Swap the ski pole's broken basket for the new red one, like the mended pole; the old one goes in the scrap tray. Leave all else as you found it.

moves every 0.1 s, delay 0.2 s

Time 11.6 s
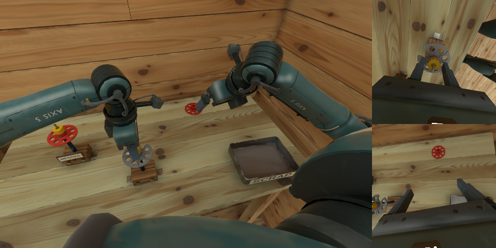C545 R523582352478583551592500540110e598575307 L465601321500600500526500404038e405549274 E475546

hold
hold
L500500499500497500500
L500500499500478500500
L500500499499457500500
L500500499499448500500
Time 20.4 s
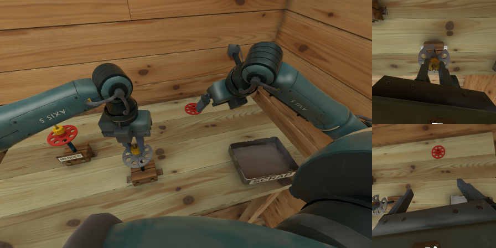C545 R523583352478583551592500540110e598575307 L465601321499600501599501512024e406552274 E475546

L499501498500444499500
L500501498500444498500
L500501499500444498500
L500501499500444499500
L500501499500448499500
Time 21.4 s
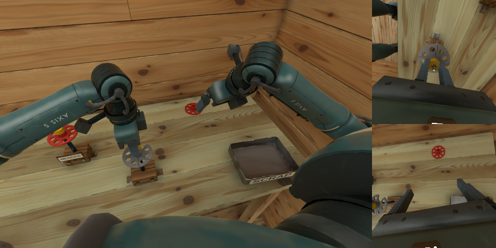C545 R523583352478583551592500540110e598575307 L465600321500600500471500596024e407558274 E475546

hold
L500501500
hold
L500499501500513500500
L500499500500535500500
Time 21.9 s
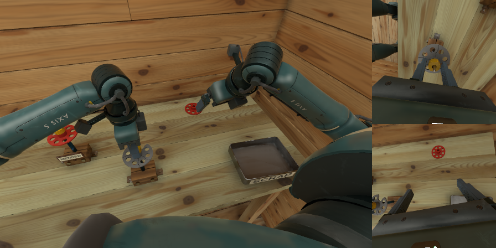C545 R523583352478583551592500540110e598575307 L465601321500600500471500596036e407558274 E475546

L500500500500550500500
L500500500500555500500
L500500500500556501500
L500500500500556501500
L500500500500556500500
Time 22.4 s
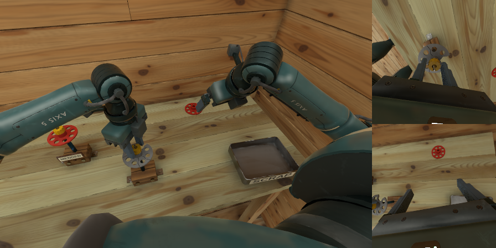C545 R523583352478583551592500540110e598575307 L465601321500600500544500590036e407555274 E475546

L500500500500555500500
L500499500501555500500
L500500500500556500500
L500500500500556500500
L500500500501556500500
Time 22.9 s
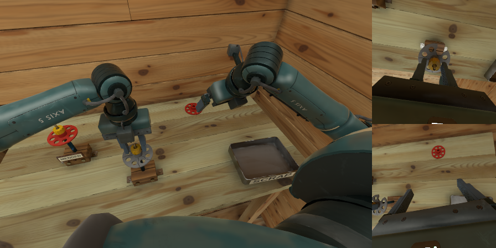C545 R523583352478583551592500540110e598575307 L465601321500600500600500509036e406552274 E475546

L500500500501556501500
L500500500500556501500
L501500500500556500500
L500500500500556500500
L499500500500555501500
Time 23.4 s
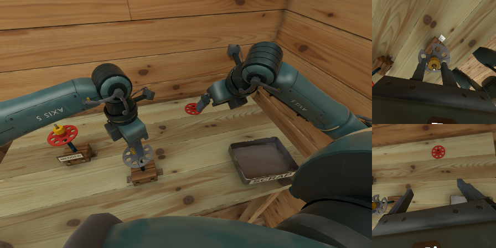C545 R523583352478583551592500540110e598575307 L465601321500600500549500413036e405548275 E475546

L500500500500556501500
L501500500500556500500
L500500500500556500500
L499500500500555500500
L500500500500556500500
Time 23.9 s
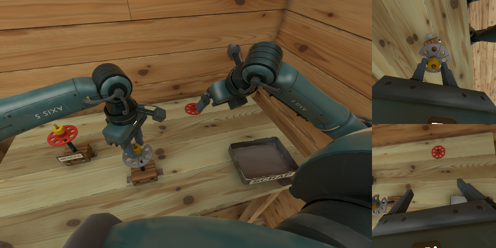C545 R523583352478583551592500540110e598575307 L465601321500600500459500409036e405547275 E475546

L500500500501556500500
L500500500501556501500
L500500500500555501500
L501500500500556501500
L500500501500556500500
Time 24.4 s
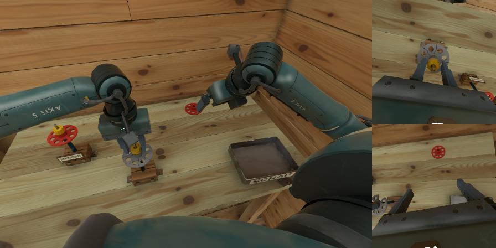C545 R523583352478583551592500540110e598575307 L465601321500600500401500488036e405545275 E475546

L500499500500556500500
L500500500500543500500
L500500500500522501500
hold
hold
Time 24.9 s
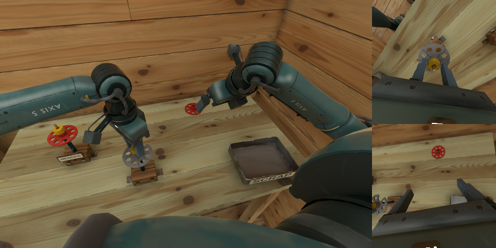C545 R523583352478583551592500540110e598575307 L465601321500600500429500570036e405544275 E475546

L500500500500499500464
hold
hold
hold
hold
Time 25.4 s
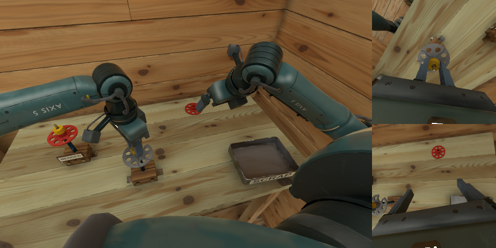C545 R523583352478583551592500540110e598575307 L465601321500600500430500571027e405543275 E475546

hold
L500500500500488499500
L500500500500466499500
L500500500500450499500
L500500500500445499500
L500500500500444499500
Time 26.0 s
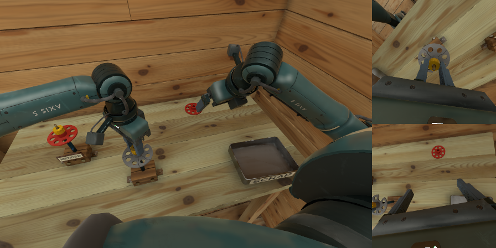C545 R523583352478583551592500540110e598575307 L465601321500600500411500545026e405544275 E475546

L499500500500444499500
L499500500500444499500e499507499
L499500500500444499500
L499500500500444499500
L499500500500444499500
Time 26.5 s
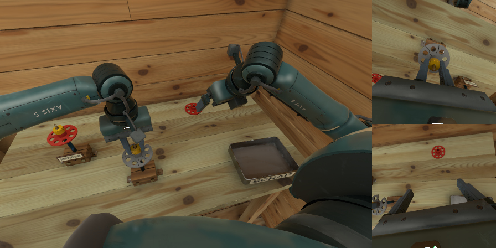C545 R523582352478583551592500540110e598575307 L465600321499600500411499455026e405545275 E475546

L499500500500444499500
L499500500500444499500
L499500500501444499500
L499500500501444499500
L499500500500444499500
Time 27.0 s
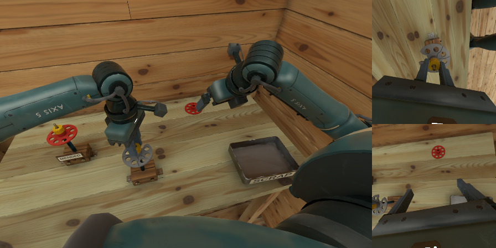C545 R523582352478583551592500540110e597575307 L465600321499600499493499400026e406547275 E475546

L499500499500444499500
L499500499500444500500
L499500499500444500500
L499500499500444500500
L499500499499444499500
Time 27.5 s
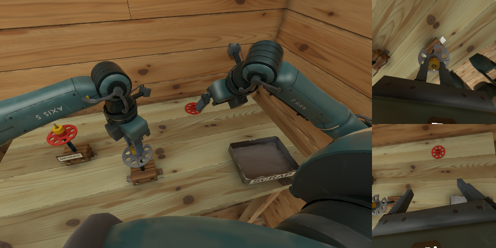C545 R523582352478583551592500540110e598575307 L465600321500600500582500443026e406549275 E475546

L499500499499444499500
L499500499500444499500
L499500499500444499500
L500500499499444499500
L500500499499444499500
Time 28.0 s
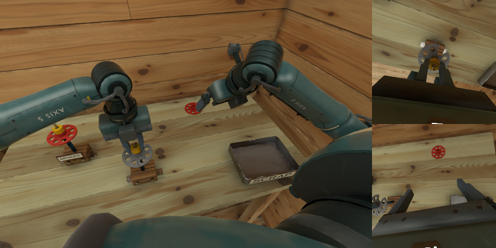C545 R523582352478583551592500540110e597575307 L465600321500600500591500542026e406551274 E475546

L500500499500444499500
L500500499500444499500
L500500499500444499500
L500500499500457499500
L500500500500479499500
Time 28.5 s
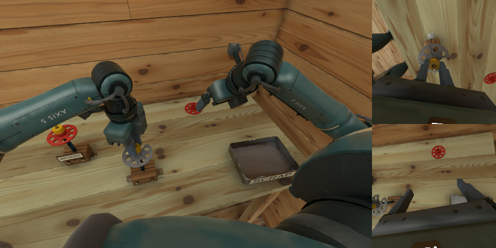C545 R523582352478583551592500540110e598575307 L465600321499600500510500599026e407554274 E475546

hold
hold
L500500500500500500511
hold
L500500500
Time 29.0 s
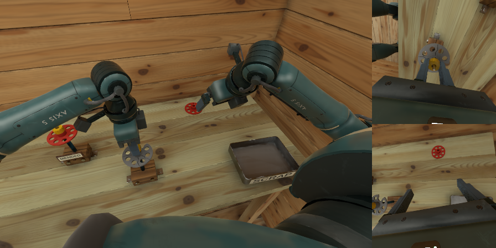C545 R523582352478583551592500540110e598575307 L465600321500600500471500596026e407556274 E475546

hold
L500500500500504500500
L500500500500523500500
L500500500500544500500
L500500500501553500500
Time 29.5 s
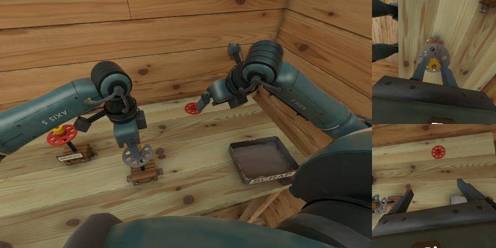C545 R523582352478583551592500540110e598575307 L465600321500600500473500596037e407555274 E475546

L500500500501555500500
L500500500500556501500
L500500500500556501500
L500500500500556500500
L500500500500556500500
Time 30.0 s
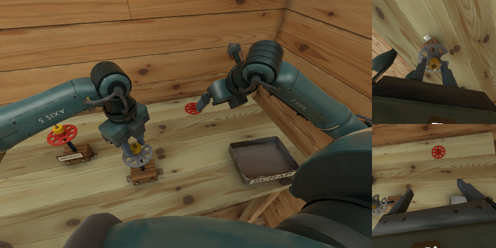C545 R523582352478583551592500540110e598575307 L465600321500600500561500579037e406552274 E475546

L500500500500556500500
L500500500500556500500
L500500500501555500500
L500500500501555501500
L500500500500556501500
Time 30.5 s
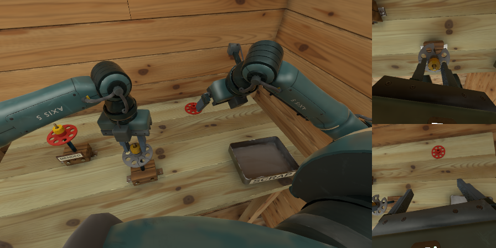C545 R523582352478583551592500540110e598575307 L465600321500600500599500488037e406549275 E475546

L500500500500556500500
L500500500500556500500
L500500500500556500500
L500500500500556501500
L500500500501556501500
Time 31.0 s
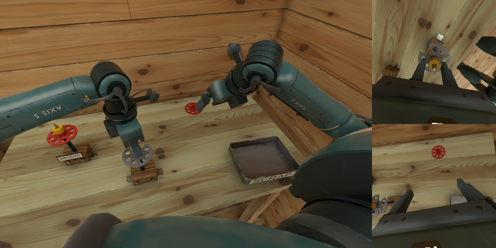C545 R523582352478583551592500540110e598575307 L465600321500600500540500408037e405547275 E475546

L500499500500556500500
L500500500500556500500
L500500500500556500500
L500500500500555501500
L500500500500555501500
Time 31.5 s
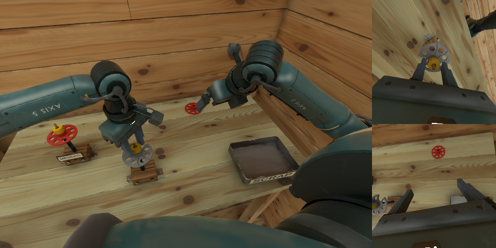C545 R523582352478583551592500540110e598575307 L465600321500600500441500419037e405545275 E475546

L500500500500556500500
L500500500500556500500
L500500500501556500500
L500500500501556500500
L500500500500552501500
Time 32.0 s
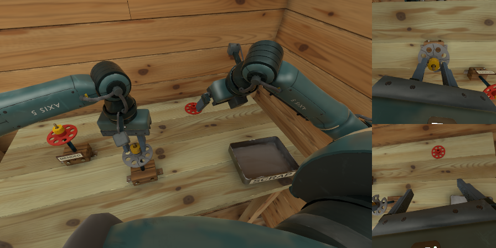C545 R523582352478583551592500540110e598575307 L465600321500600500400500509037e405544275 E475546

L500500500500533501500
hold
L500500500500502500500
L500500500500500500464
hold
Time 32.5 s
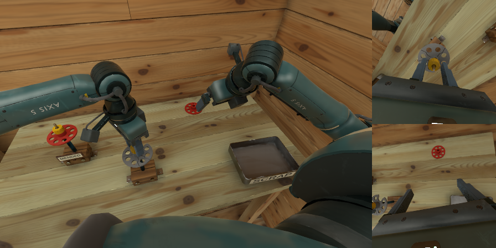C545 R523582352478583551592500540110e598575307 L465600321500600500430500571037e405543275 E475546

hold
hold
L500500500500496500500
L500500500500477500500
L500500500500456500500
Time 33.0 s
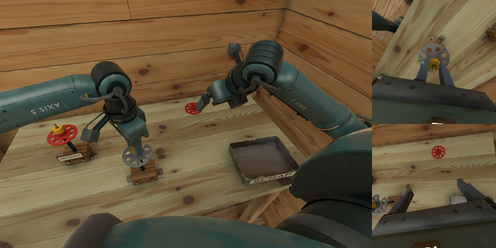C545 R523582352478583551592500540110e598575307 L465600321500600500430500571026e405543275 E475546

L500500500500446499500
L500500500500445499500
L500500500500445499500
L499500500500444499500
L499500500500444499500
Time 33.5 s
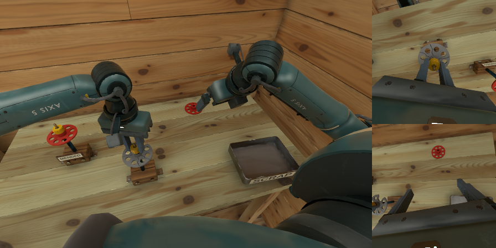C545 R523582352478583551592500540110e598575307 L465600321499600500400499505026e405544275 E475546

L499500500500444499500
L499500500500444498500
L499500500500444498500
L499500500500444499500
L499500500500444500500
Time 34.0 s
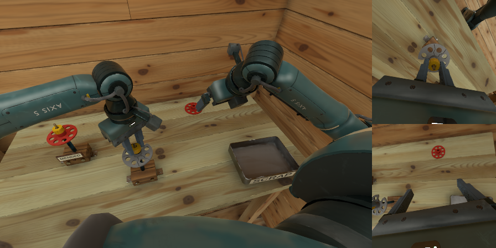C545 R523582352478583551592500540110e597575307 L465600321499600500444499417026e406545275 E475546

L499500500500444500500e500507499
L499500500500444500500
L499500500500443499500
L499500500500444499500
L499500499500444499500
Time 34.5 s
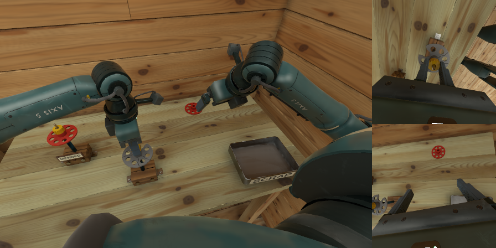C545 R523582352478583551592500540110e598575307 L465600321500600500543500410026e406548275 E475546

L499500499500444499500
L499500499499444499500
L499500499499444499500
L499500499499444499500
L499500499500445499500
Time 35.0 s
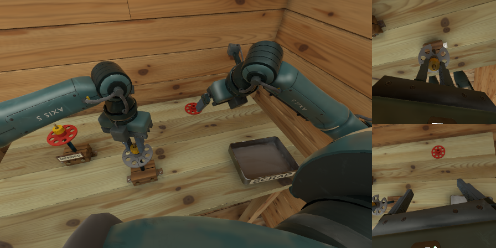C545 R523582352478583551592500540110e598575307 L465600321500600500600500491026e406550274 E475546

L500500499500444499500
L500500499500444499500
L500500499500444499500
L500500499500444499500
L500500499500444499500
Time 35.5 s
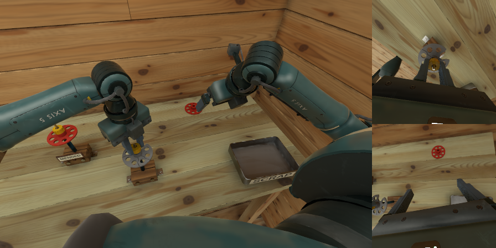C545 R523582352478583551592500540110e598575307 L465600321499600500558500581026e407553274 E475546

L500500499500448499500
L500500500500467499500
hold
hold
hold
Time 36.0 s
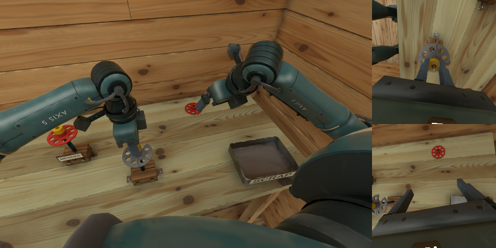C545 R523582352478583551592500540110e598575307 L465599321500600500471500596026e407556274 E475546

L500500500500500500511
hold
hold
hold
L500500500500512500500
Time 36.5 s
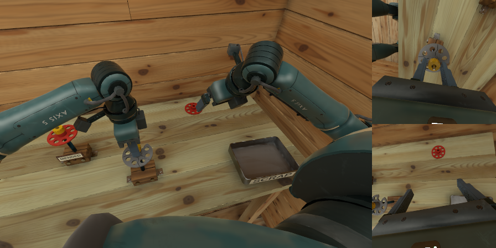C545 R523582352478583551592500540110e598575307 L465600321500600500471500596037e407556274 E475546

L500500500500534500500
L500500500500550500500
L500500500500555500500
L500500500500556500500
L500500500501556500500
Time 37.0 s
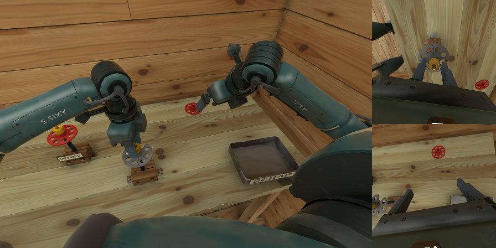C545 R523582352478583551592500540110e598575307 L465599321500600500514500599037e407554274 E475546

L500500500501556500500
L500500500500556501500
L500500500500555501500
L500500500500556500500
L500500500500556500500
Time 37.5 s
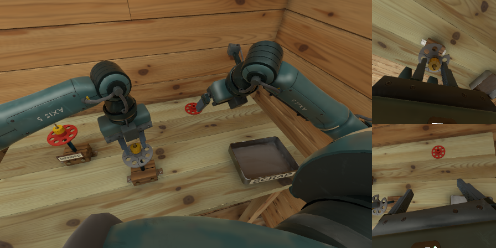C545 R523582352478583551592500540110e598575307 L465600321500600500592500538037e406551275 E475546

L500500500500556500500
L500500500501556500500
L500500500501556500500
L500500500500556501500
L500500500500556501500
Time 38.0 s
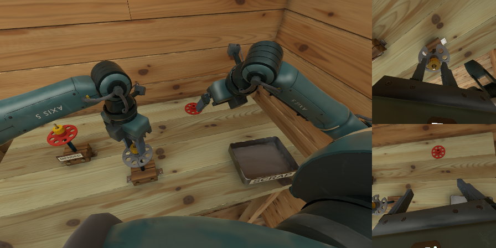C545 R523582352478583551592500540110e598575307 L465600321500600500580500440037e405548275 E475546

L500500500500555500500
L500500500500555500500
L500500500500556500500
L500499500501556500500
L500500500501556500500
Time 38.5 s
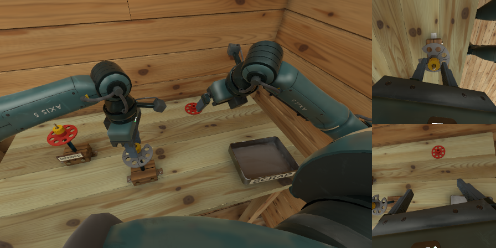C545 R523582352478583551592500540110e598575307 L465600321500600500490500400037e405546275 E475546

L500500500500556501500
L500500500500556501500
L500500500500556501500
L500500500500556501500
L500500500500556500500
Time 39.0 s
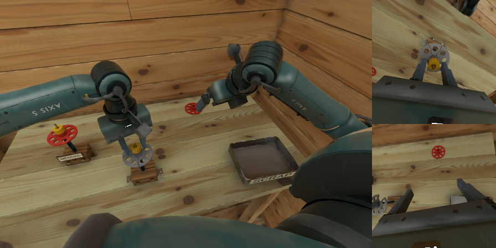C545 R523582352478583551592500540110e598575307 L465600321500600500409500458037e405544275 E475546

L500500500500556500500
L500500500501556500500
L500500500501543500500
L500500500500521501500
hold
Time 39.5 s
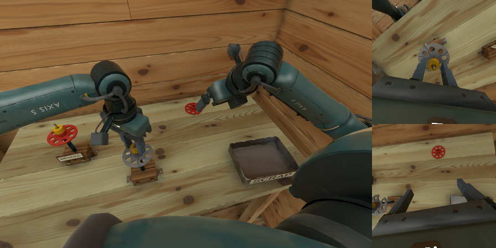C545 R523582352478583551592500540110e598575307 L465600321500600500418500557037e405543275 E475546

L500500500500501500500
L500500500500500500464
L500500500
hold
hold
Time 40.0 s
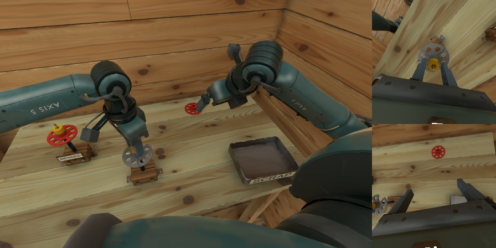C545 R523582352478583551592500540110e598575307 L465600321500600500430500572033e405543275 E475546

hold
hold
L500500500500488500500
L500500500500466499500
L500500500500450499500
L500500500500445499500
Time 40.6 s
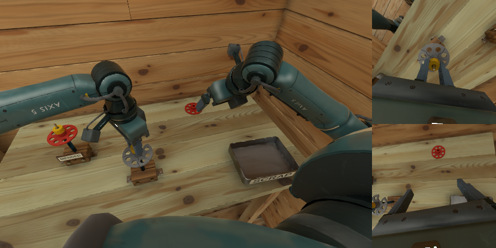C545 R523582352478583551592500540110e598575307 L465600321500600500425500567025e405543275 E475546

L500500500500444499500
L500500500500444499500
L500500500500444499500
L499500500500444499500
L499500500500444498500
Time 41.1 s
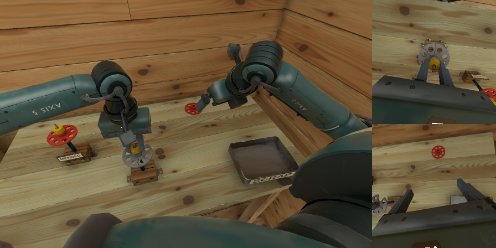C545 R523582352478583551592500540110e598575307 L465599321499600500403499475024e405544275 E475546

L499500500500444498500
L499500500500444498500
L499500500500444499500
L499500500501444499500
L499500500501444499500
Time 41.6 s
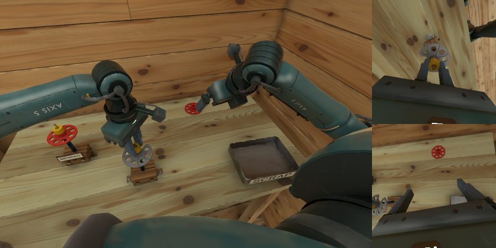C545 R523582352478583551592500540110e598575307 L465599321499600499472499404024e406545275 E475546

L499500500500444499500
L499500500500443499500e500508499
L499500500500444500500
L499500499500444500500
L499500499500444499500
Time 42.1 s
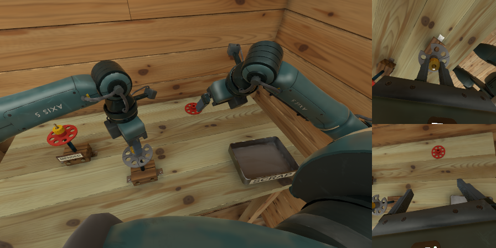C545 R523582352478583551592500540110e598575307 L465599321500600500569500427024e406548275 E475546

L499499499500444499500
L499499499500444500500
L500498499500444499500
L500498499500444499500
L500497499500445499500
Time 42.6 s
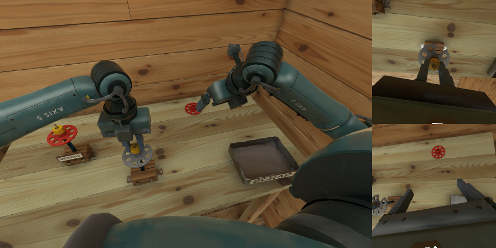C545 R523582352478583551592500540110e598575307 L465599321500600500598500522024e406550274 E475546

L500497499500445499500
L500499500499444499500
L500500500499444499500
L500499500500444500500
L500498500500457500500
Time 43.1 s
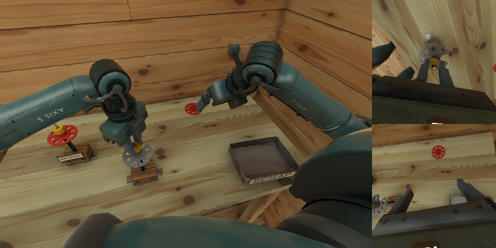C545 R523582352478583551592500540110e598575307 L465598321500600500531500595024e406553274 E475546

L500499500500478500500
L500500500
hold
hold
L500496500
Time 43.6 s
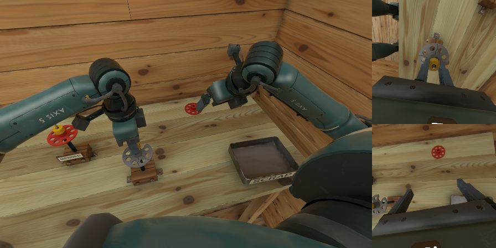C545 R523582352478583551592500540110e598575307 L465598321500600500471500596024e407554274 E475546

L500491500
L500485500
L499481500
L493477499502500500500
R499500499500500500460 L485475496504500501500e485484493
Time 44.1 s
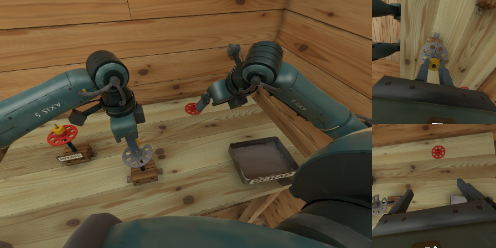C545 R523582352478583551592500540110e598575307 L465593321500600500471500596024e407553275 E475546

R493500496500498500460 L470482493509500503500e471486482
R484501491500496500460 L457492490513500504500
R471502484500493500460e482504513 L451497489515500504500
R461502478499490500461e477500518 L451497489515500505500
R456502474499488500500e473497522 L452497489515500505500
